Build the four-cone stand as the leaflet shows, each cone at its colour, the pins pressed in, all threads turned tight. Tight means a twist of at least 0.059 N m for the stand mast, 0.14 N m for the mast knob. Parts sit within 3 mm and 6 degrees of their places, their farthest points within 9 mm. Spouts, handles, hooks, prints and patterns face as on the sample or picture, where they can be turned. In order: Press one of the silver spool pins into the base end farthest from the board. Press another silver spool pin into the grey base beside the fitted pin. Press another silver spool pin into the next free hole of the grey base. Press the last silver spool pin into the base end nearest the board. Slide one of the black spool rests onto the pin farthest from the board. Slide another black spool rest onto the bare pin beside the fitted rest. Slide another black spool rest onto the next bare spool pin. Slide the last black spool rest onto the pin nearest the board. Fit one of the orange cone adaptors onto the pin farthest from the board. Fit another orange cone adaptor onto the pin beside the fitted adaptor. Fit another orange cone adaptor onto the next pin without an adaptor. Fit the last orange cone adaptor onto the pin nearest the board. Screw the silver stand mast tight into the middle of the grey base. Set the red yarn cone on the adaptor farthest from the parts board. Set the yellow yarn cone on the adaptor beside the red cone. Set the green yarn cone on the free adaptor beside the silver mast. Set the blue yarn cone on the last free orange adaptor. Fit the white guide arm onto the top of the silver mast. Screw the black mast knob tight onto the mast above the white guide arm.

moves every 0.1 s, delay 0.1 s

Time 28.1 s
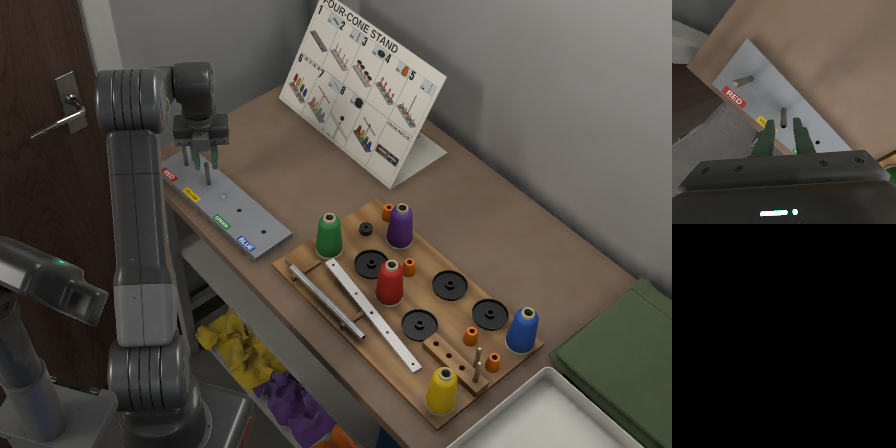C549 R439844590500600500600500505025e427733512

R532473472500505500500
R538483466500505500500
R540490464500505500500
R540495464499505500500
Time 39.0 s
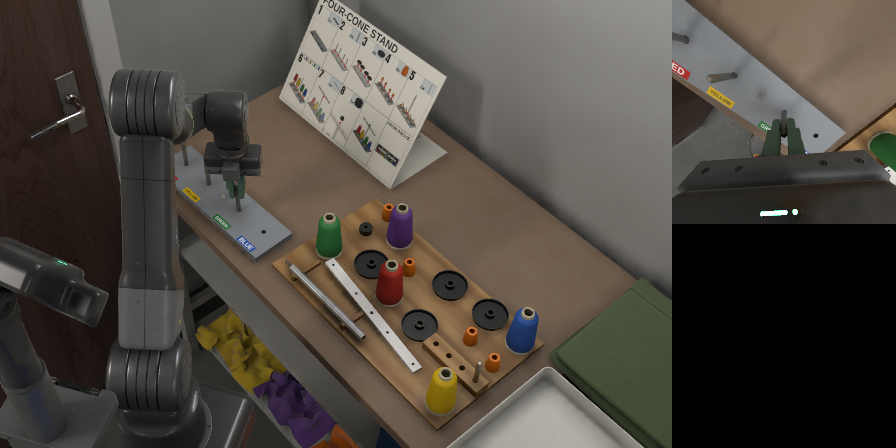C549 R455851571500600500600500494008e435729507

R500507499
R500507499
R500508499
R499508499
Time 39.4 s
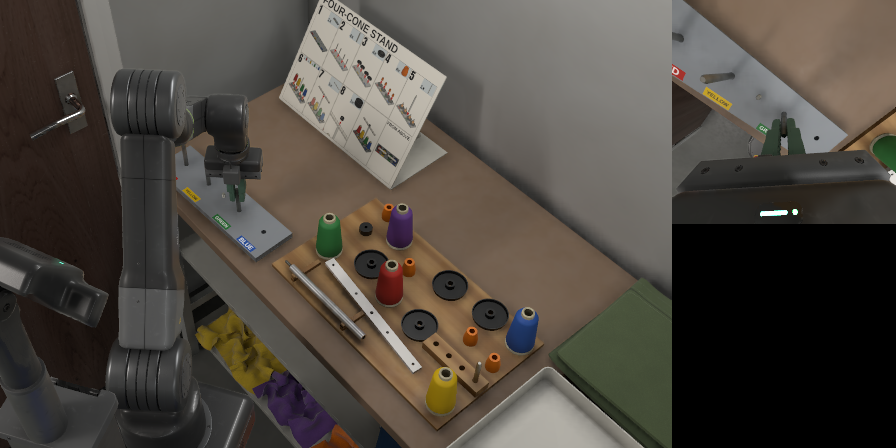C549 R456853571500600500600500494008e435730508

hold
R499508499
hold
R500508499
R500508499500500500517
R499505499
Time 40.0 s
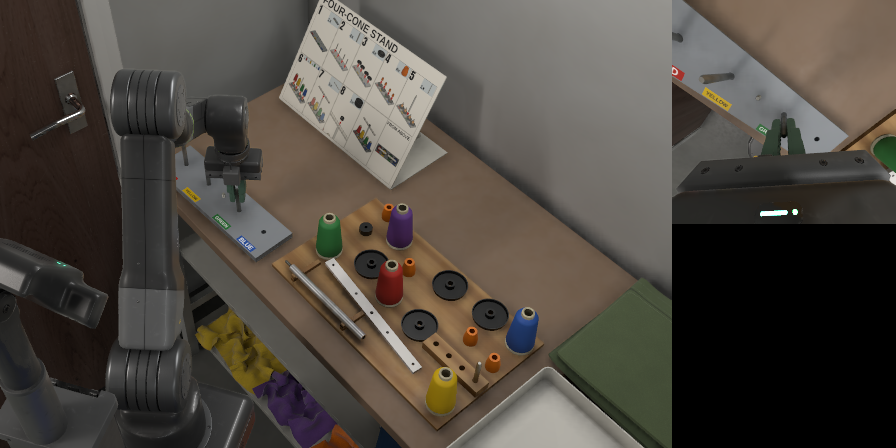C549 R456853571500600501600500494008e435730508

R499501499
hold
hold
R500499499
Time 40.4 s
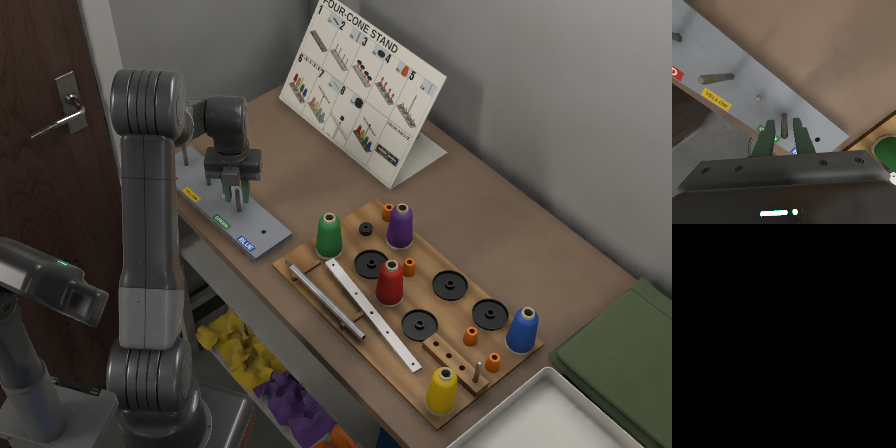C549 R455854571501600500600499494025e435730508

hold
hold
hold
R500491499
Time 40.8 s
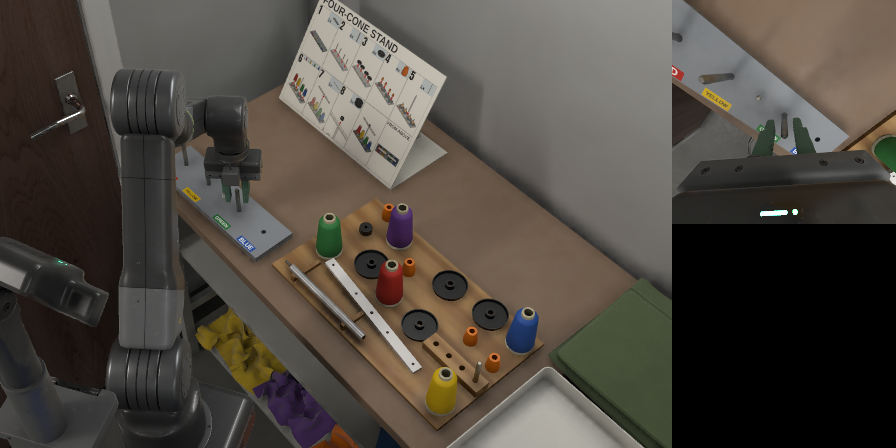C549 R455854571500600500600500494025e435730508

R501480498500501500500
R506470494500503500500
R512466488500506501500
R523471478500509501500
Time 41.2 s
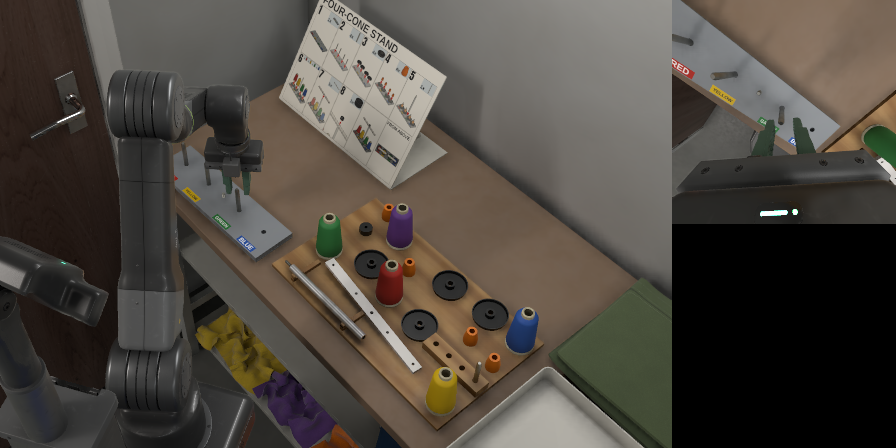C549 R458843569500600500599500489025e436725501

R533482468500511500500
R539490464500512500500
R540493463500512500500
R539495463499512499500
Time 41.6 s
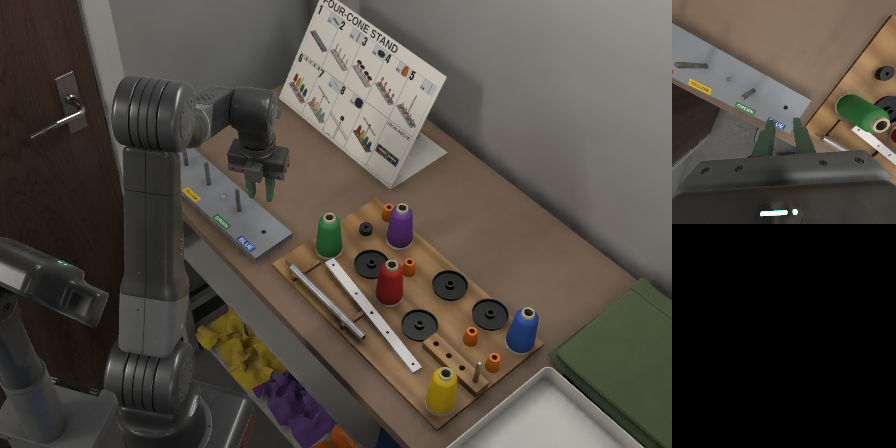C549 R474837555499600501596501472025e442720490

R539496462499512499500
R539497463500512500500
R539497463500512500500
R539497463499512499500
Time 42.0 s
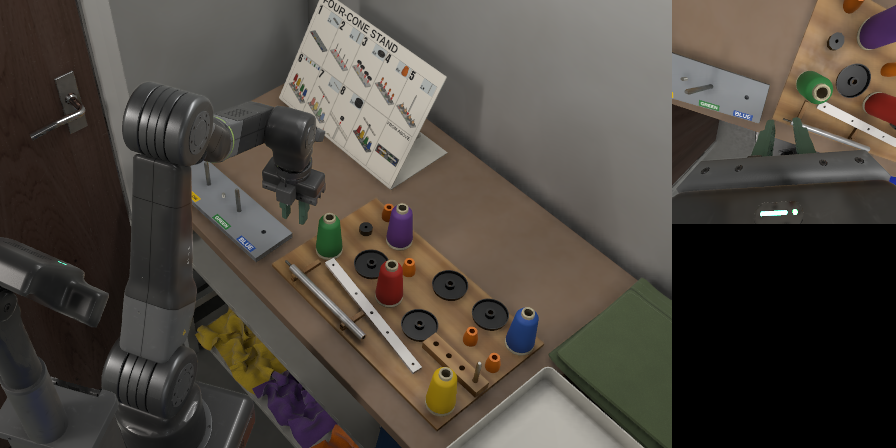C549 R491836539499600500589501455025e448717482

R539497463499512499500
R539498463500512500500
R539498463500512500500
R539497463500512499500
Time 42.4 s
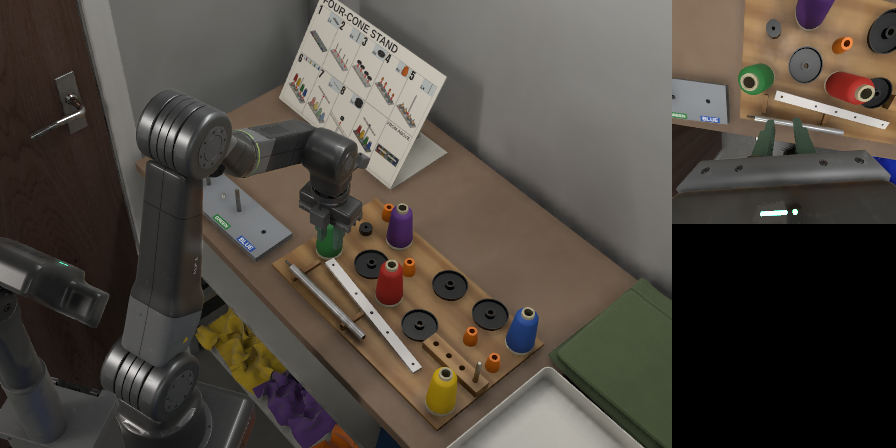C549 R508835523499600500580501440025e455716477

R539497463499512499500
R538497463499512500500
R538497464500512500500
R539497464500513499500
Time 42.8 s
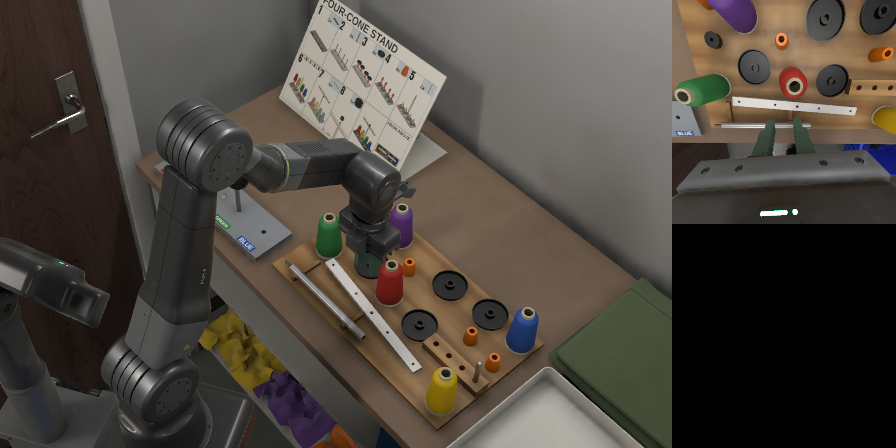C549 R525834508499600501568501426025e462717472

R539497463499513499500
R539497463499512499500
R538497464500512499500
R538498464500512500500
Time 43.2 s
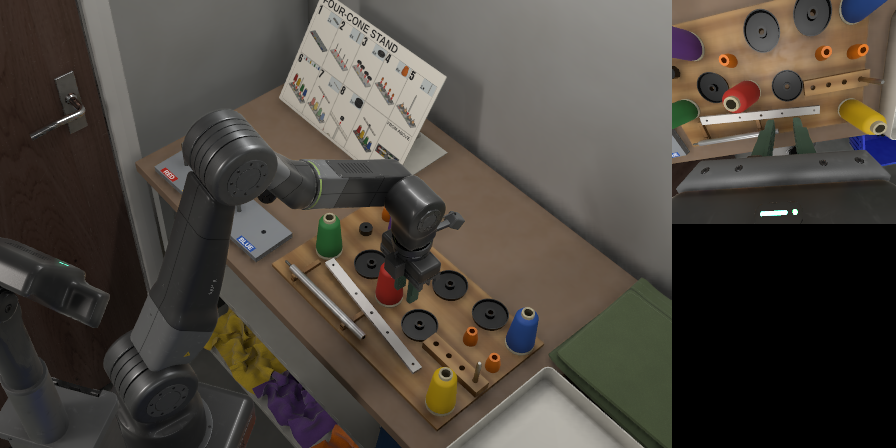C549 R542833492500600500553500415025e471719468

R538499464500512500500
R539500463499512499500
R538501463499512499500
R536504466500511500500
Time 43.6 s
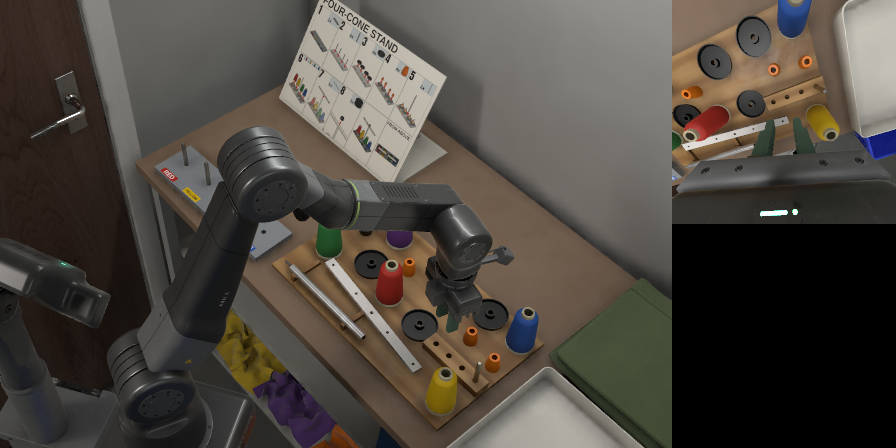C549 R559833476500600500536500407025e482724464

R532508469500510500500
R522512479500506499500
R511514489
R503509496
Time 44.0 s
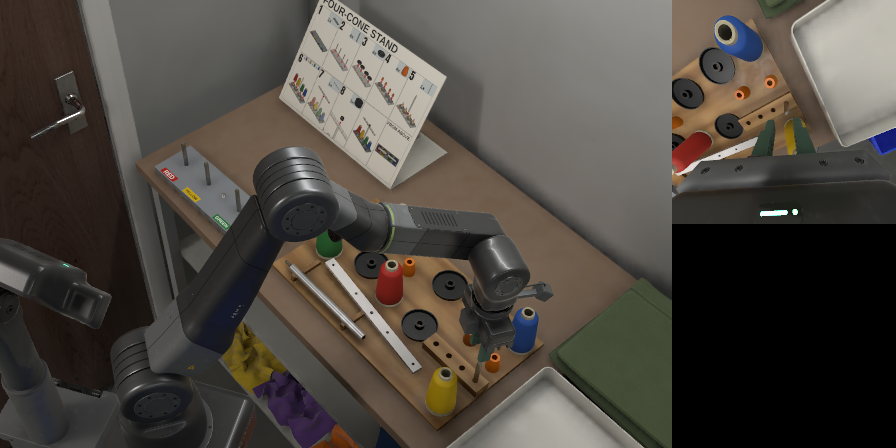C549 R570838467500600501527501404025e492729461

hold
R499499500
hold
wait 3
R498500501
